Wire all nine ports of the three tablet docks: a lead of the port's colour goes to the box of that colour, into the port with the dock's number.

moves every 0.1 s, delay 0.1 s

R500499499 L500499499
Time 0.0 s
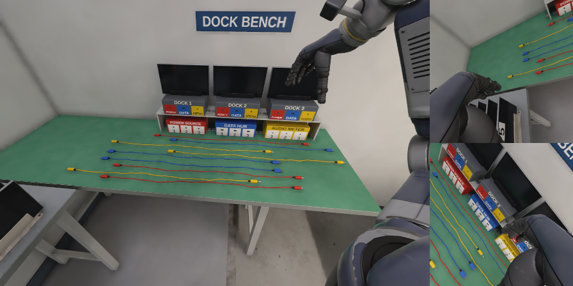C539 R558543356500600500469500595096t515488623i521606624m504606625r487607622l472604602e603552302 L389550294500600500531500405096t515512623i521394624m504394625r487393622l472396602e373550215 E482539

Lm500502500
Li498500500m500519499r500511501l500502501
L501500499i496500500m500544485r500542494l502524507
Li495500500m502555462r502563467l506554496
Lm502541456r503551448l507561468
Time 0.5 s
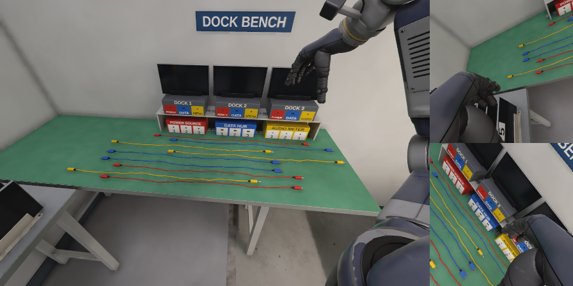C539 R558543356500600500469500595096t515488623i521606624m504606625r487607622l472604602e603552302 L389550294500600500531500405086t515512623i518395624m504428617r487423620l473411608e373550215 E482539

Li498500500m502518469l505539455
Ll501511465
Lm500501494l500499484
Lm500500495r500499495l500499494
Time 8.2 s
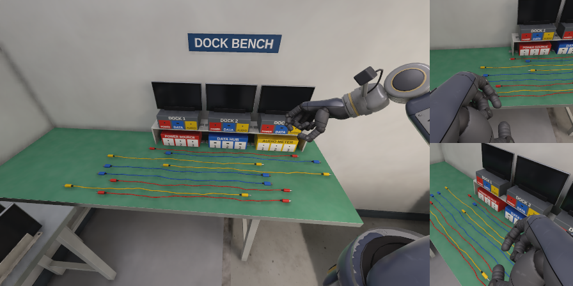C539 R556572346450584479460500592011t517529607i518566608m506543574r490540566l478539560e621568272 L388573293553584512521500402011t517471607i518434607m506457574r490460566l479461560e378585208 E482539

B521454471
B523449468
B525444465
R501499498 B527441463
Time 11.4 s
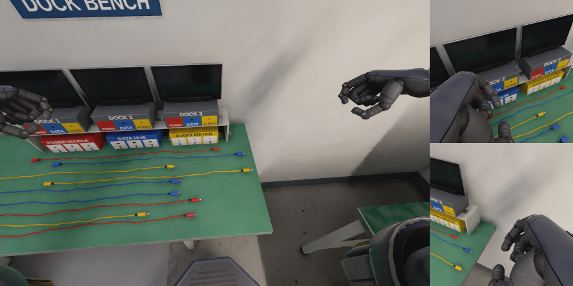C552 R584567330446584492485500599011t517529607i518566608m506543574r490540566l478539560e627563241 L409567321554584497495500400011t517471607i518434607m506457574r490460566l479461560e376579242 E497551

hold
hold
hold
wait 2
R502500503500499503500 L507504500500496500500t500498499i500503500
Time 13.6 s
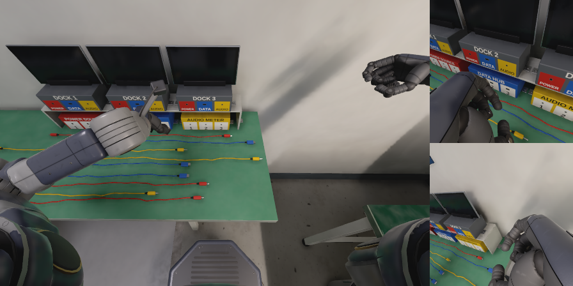C554 R596566340419556484481500598011t517529607i518566608m506543574r490540566l478539560e626570254 L461599337538585537571499429007t517469606i518437608m506457574r490460566l479461560e393585285 E500554

L534525509500482501500e551498541
L533528512500482500500e545482538
L531530516500482500500e546479533
L530533520500482500500e548496522
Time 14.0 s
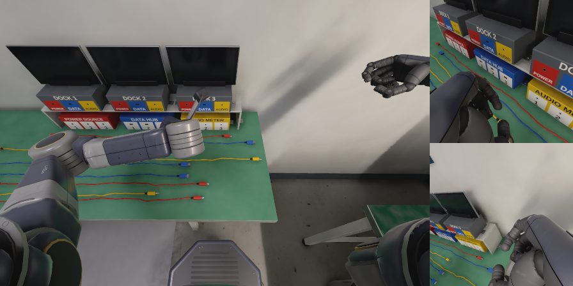C554 R596567340419556484481500598011t517529607i518566608m506543574r490540566l478539560e625570254 L477612342524585546589500454007t517469606i518437608m506457574r490460566l479461560e415584303 E500554

L528535522500483500500e548509512
L525536524500484499500e546513506
L522536527500485499500e544512502
L518535527500487500500e542509500
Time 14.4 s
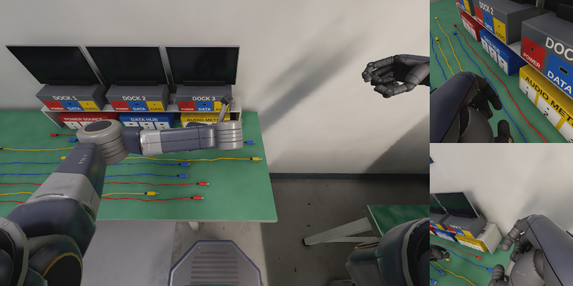C554 R596567340419556484481500598011t517529607i518566608m506543574r490540566l478539560e625570254 L488625351512585551597501476007t517469606i518437608m506457574r490460566l479461560e436585310 E500554

L515531525500489500500
L511524519500492499500
L507516513500494499500
L502508507
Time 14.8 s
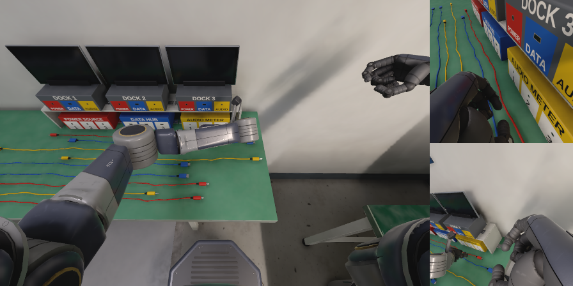C554 R596567340419556484481500598011t517529607i518566608m506543574r490540566l478539560e625570254 L496639362502586552600501495007t517469606i518437608m506457574r490460566l479461560e453588309 E500554

hold
hold
hold
hold
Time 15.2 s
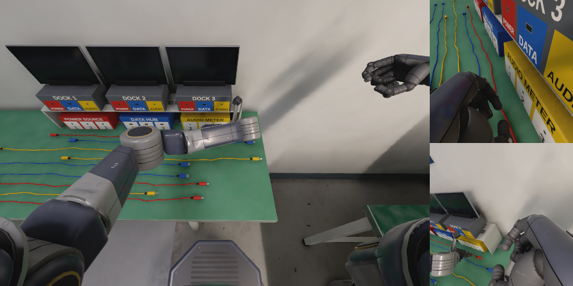C554 R596566340419556484481500598011t517529607i518566608m506543574r490540566l478539560e625570254 L497643365500586552600500499007t517469606i518437608m506457574r490460566l479461560e455588309 E500554

hold
L500504504
L500509510
L499513513
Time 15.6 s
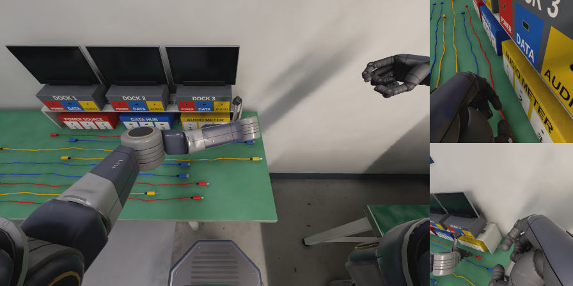C554 R596566340419556484481500598011t517529607i518566608m506543574r490540566l478539560e625570254 L498644367500586552600500499007t517469606i518437608m506457574r490460566l479461560e456589309 E500554

L499515514
L499514511
L499510506
L498505502
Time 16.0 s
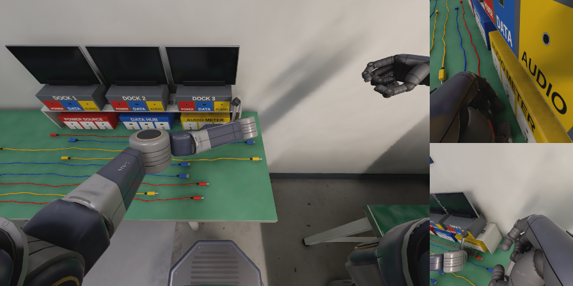C554 R596567340419556484481500598011t517529607i518566608m506543574r490540566l478539560e625570254 L498650372500586552600500499007t517469606i518437608m506457574r490460566l479461560e461590307 E500554

hold
hold
hold
L499500499
L500501499
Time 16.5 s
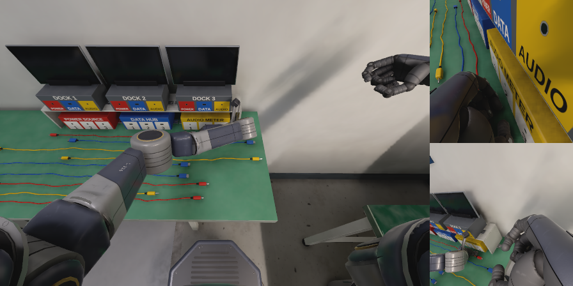C554 R596566340419556484481500598011t517529607i518566608m506543574r490540566l478539560e625570254 L497651373500586552600500499007t517469606i518437608m506457574r490460566l479461560e461590307 E500554

L500501499
L499501499
L499502499
L499502499l500500499
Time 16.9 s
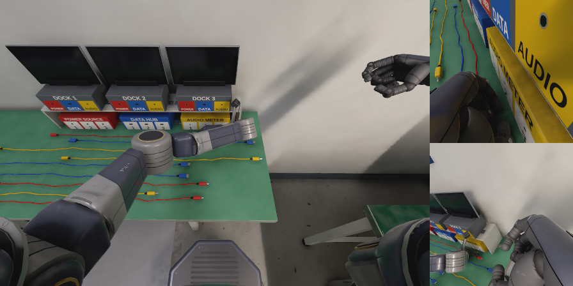C554 R596566340419556484481500598011t517529607i518566608m506543574r490540566l478539560e625570254 L498652373500586552600500499007t517469606i518437608m506457574r490460566l479461560e462590307 E500554

L499503499
L499504499
L499499499l501500500
hold
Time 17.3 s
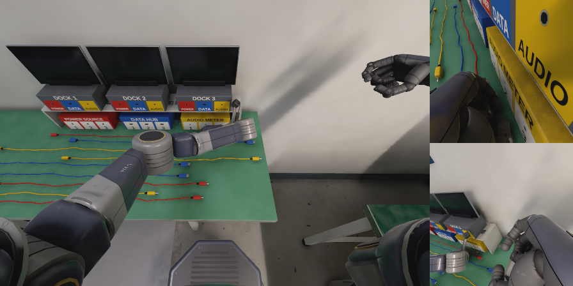C554 R596566340419556484481500598011t517529607i518566608m506543574r490540566l478539560e625570254 L498652373500586552600500499007t518469606i518437608m506457574r490460566l479461560e462590307 E500554

hold
hold
hold
hold
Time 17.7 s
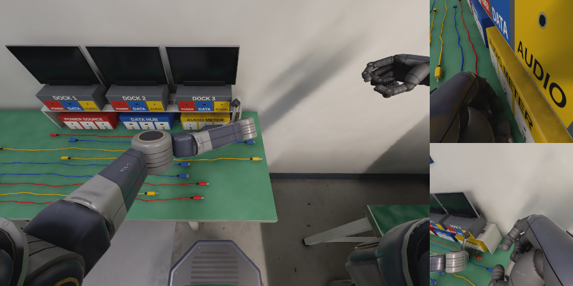C554 R596567340419556484481500598011t517529607i518566608m506543574r490540566l478539560e625570254 L498652373500586551600500499007t518469606i518437608m506457574r490460566l479461560e462590307 E500554

L498499491
L498498483
L498498479
L498499478
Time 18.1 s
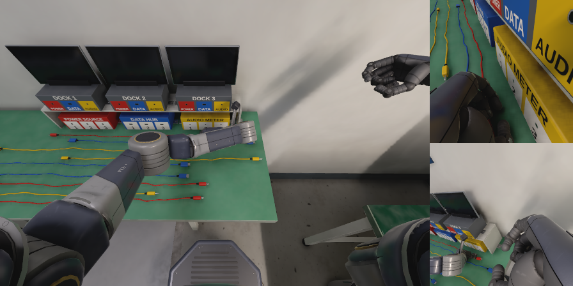C554 R596567340419556484481500598011t517529607i518566608m506543574r490540566l478539560e625570254 L497652368501586552600500499007t518469606i518437608m506457574r490460566l479461560e459591307 E500554

L499499478
L499498479
L499490484
L499482490e494493504
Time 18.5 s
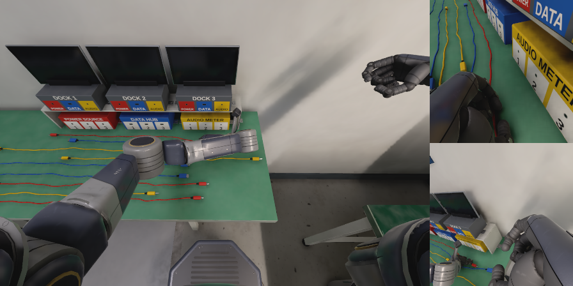C554 R596566340419556484481500598011t517529607i518566608m506543574r490540566l478539560e625570254 L497651360501586552600500499007t518469606i518437608m506457574r490460566l479461560e455595306 E500554

L499479494500505500500
L500481497499510500500
L500489499499514500500
L500495500500517500500
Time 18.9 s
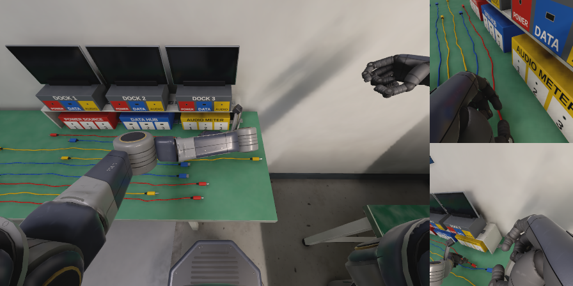C554 R596567340419556484481500598011t517529607i518566608m506543574r490540566l478539560e625570254 L498643357506586551599500489007t518469606i518437608m506457574r490460566l479461560e450592307 E500554

L500498499500518500500
L501498499500518500500e478495501
L501498499500518500500
L501497499500519500500
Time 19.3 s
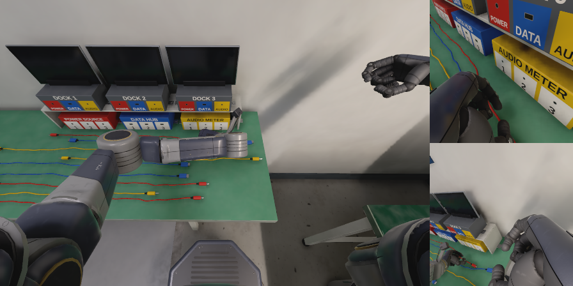C554 R596567340419556484481500598011t517529607i518566608m506543574r490540566l478539560e625570254 L499642357519586547593500462007t518469606i518437608m506457574r490460566l479461560e441591308 E500554

L500498499500519500500e477493499
L500498499500518500500
L501498499500518500500
L501498499500518500500
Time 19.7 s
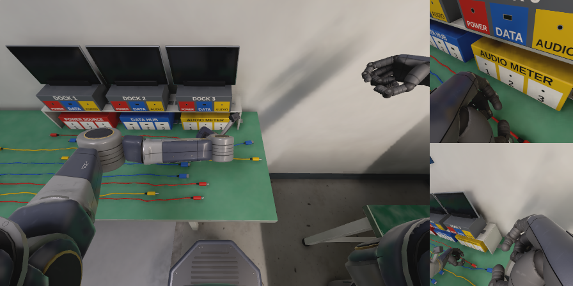C554 R596567340419556484481500598011t517529607i518566608m506543574r490540566l478539560e625570254 L500642357531586540578500438007t518469606i518437608m506457574r490460566l479461560e431588307 E500554

L501498499500518500500e479490498
L501498499500518500500
L500498500499518500500
L500498499499518500500e480489496
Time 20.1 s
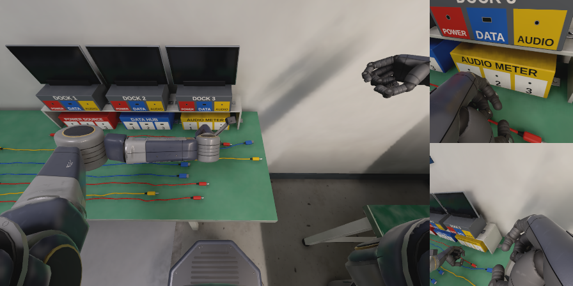C554 R596567340419556484481500598011t517529607i518566608m506543574r490540566l478539560e625570254 L501641356541586530558501419007t518469606i518437608m506457574r490460566l479461560e422584306 E500554

L501497499500518500500
L501497500500518499500
L501498500500518499500e485486497
L502498500500518500500
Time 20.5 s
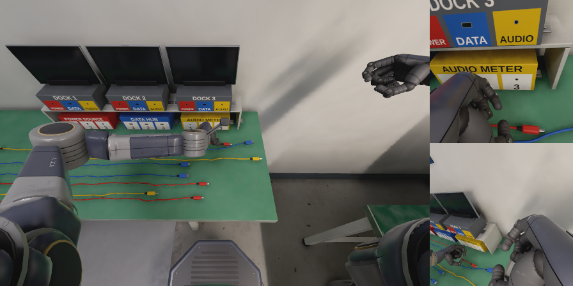C554 R596566340419556484481500598011t517529607i518566608m506543574r490540566l478539560e625570254 L502640356547586517534500406007t518469606i518437608m506457574r490460566l479461560e414580304 E500554

L501498500500517500500
L501498500500516500500
L500498499500512500500
L500498499500508500500
